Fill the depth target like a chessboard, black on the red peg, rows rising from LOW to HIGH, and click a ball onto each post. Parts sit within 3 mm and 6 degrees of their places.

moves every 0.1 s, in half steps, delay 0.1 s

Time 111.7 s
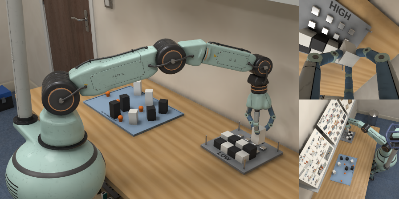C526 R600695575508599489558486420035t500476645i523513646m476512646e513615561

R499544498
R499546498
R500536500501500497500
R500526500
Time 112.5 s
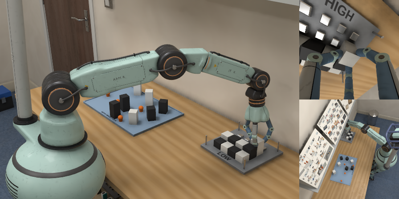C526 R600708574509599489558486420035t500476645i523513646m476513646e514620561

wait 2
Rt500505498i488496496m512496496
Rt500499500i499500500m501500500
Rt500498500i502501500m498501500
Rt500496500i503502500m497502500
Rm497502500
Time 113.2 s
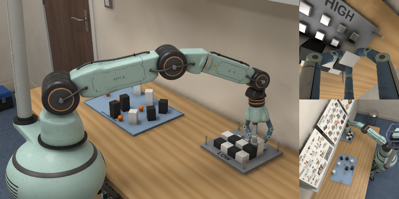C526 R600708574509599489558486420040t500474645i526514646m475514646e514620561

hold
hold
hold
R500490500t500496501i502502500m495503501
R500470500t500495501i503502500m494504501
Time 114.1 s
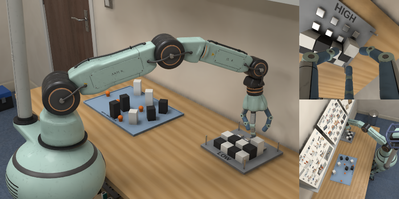C526 R595694580509599490562487423054t500466646i530517646m469518647e509606563

R428468576501484506500
R425484579501484506500
R425496579503484505500
R424502580503484505500
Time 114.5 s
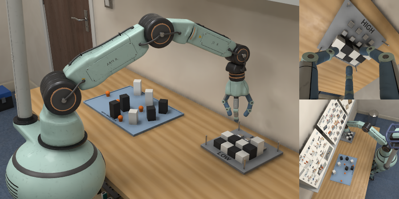C526 R578690597507599492571490431054t500465646i530518646m469518647e500593571

R424504580502484504500
R424506580502484504500
R424506580503484505500
R424506580503484505500
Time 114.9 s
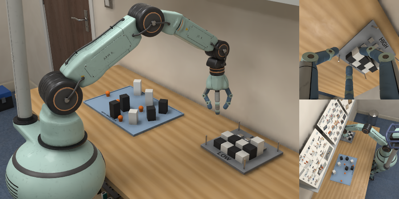C526 R561691615505600494580492440054t500465646i530518646m469518647e492587579

R425506579502484504500
R425508579502482504500
R424506580504482503500
R422506581504484503500
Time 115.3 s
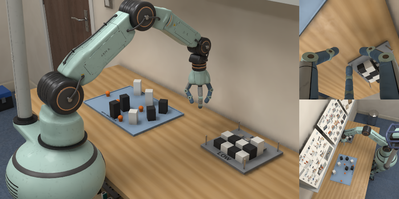C526 R545692633504600496587495451054t500465646i530518646m469518647e485585588

R424506580504484504500
R425508579503484505500
R424510580502484504500
R425512579504484503500
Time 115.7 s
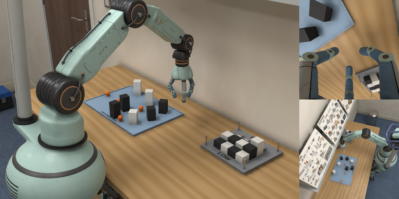C526 R528694650502600497592498462054t500465646i530518646m469518647e478585596

R427512578504484503500
R431516572504484503500
R443516560504488503500
R462512541
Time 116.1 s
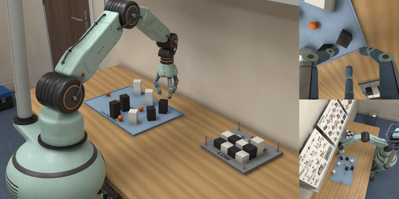C526 R513697666500600500596500472054t500465646i530518646m469518647e471589604

R479508521
R493502508
hold
hold
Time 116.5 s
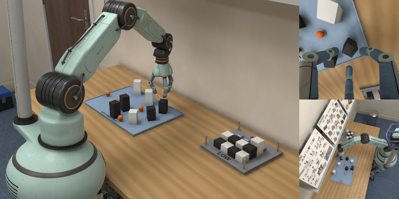C526 R510698669500600500596500472054t500465646i530518646m469518647e470590606

R502514499
R503528496
R501540497
R501544497
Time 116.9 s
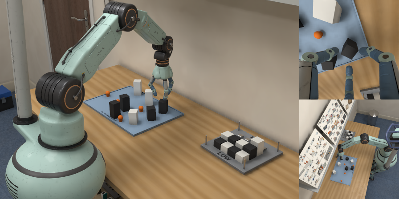C526 R510703668500600500596500472054t500465646i530518646m469518647e471593607

R500536500502500499500
R500524500
R500512500
hold
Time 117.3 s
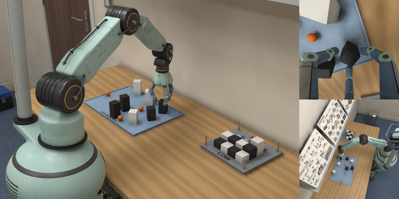C526 R510709668500600501596500472054t500465646i530518646m469518647e472596608

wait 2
Rt500504500i496497500m505497500
hold
Rt500504500
Rt500504500i496498500m505497500
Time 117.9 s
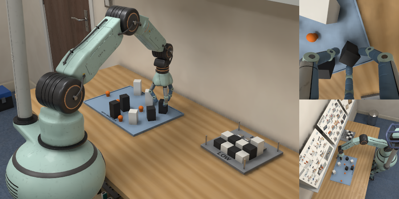C526 R510709668500600501596500472046t500469646i527515646m473516647e472596608

Rt500504500i496498500
Rt500504500i500501500m501499499
Rt500503499i495497498m506497497
Rt500507497i487493495m514493494
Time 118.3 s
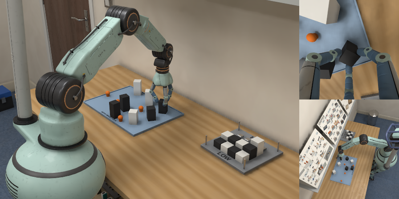C526 R510709668500600501596500472040t500474646i526515647m475514647e472596608

Rt500513494i479489490m521489490
Rt500513494i478489490m521489490
R500488500
R502468499
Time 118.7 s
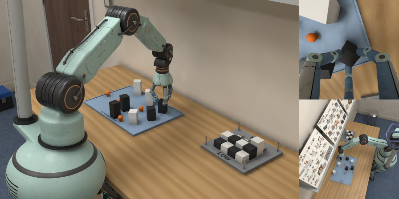C526 R510709668500600501596500472035t500476645i524512646m477512646e472595608

R512446488500504500500
R531430469500510500500
R550432448500514500500
R563450433498516501500
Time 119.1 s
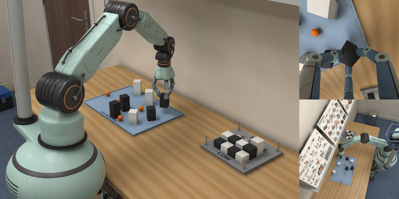C526 R515696664500600501595500468035t500476645i524512646m477512646e473587601

R573468426498518501500
R575482422500518500500
R577488422500518500500
R578492419498518501500
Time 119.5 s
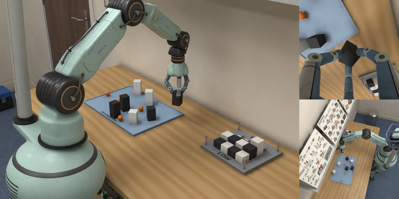C526 R531690647500600501589501455035t500476645i524512646m477512646e480583592

R576494420498518501500
R577496422499518498500
R577494422499518498500i479491490m521491490
R576494420500518500500
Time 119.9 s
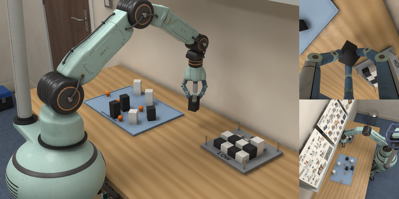C526 R548689630500600501582501443035t500476645i524512646m477512646e488584583

R579496421500518500500
R577496422498518501500
R579494421497518499500
R577496422499518498500
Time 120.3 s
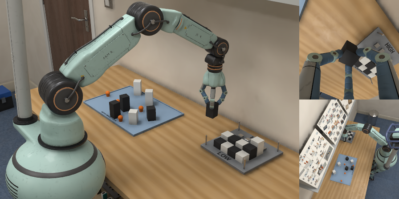C526 R565688612499600501574501433035t500476645i524512646m477512646e497589575

R578498419500518500500
R578502419500518500500
R575508422499518498500
R572512429499516498500
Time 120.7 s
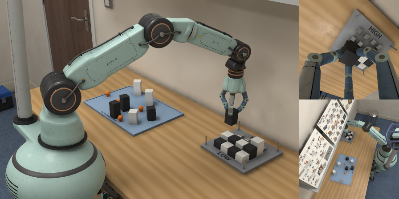C526 R582688594499600501564501423035t500476645i524512646m477512646e506599566

R559512439499512498500
R539510461
R522506480
hold
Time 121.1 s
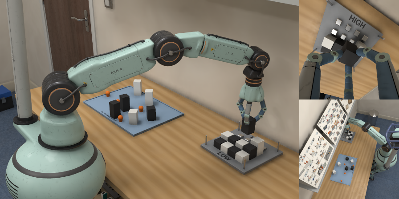C526 R593690583499600501558501419035t500476645i524512646m477512646e511611561

R502500499t500511496i478491490m522492490
hold
R500500500
R500504500
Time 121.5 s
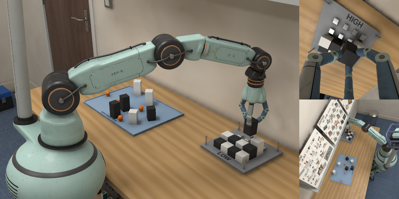C526 R594690582500600500558500419035t500476645i524512646m477512646e511611561

R497512499500496496500
R497526499499496494500
R497544499
R500554500
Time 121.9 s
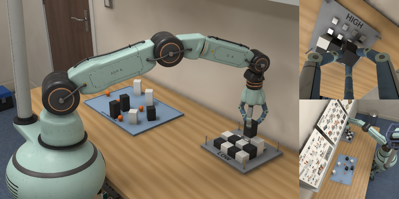C526 R594694582503600500560498420035t500476645i524512646m477512646e511610561

R502554499
R500542500
R500530500
R500520500
